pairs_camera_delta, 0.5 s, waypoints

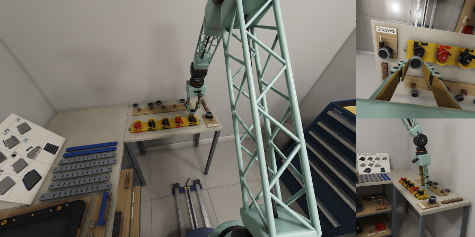R 111 -74 1068, -2 62 79, -99 12 -12, 48. Base. Camera 780, 0 -74 -68

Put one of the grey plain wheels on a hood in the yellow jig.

position x=-4 y=+28 z=-6 rotation rx=-1.4 ry=-0.1 rz=+0.0 grip=-9 | base forward=+0 left=+0 turn_left=+0.0
